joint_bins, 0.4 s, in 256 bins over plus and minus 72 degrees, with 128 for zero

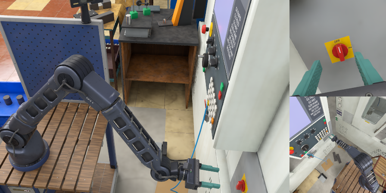R joints -85 38 -13 102 -19 -47 -157, 335 839 1085, 4 99 -9, 100 -5 -6, 60. Camera 931 606 2042, -74 -7 -67, -9 100 0

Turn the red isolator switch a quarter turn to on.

126 135 125 123 129 121 126 139
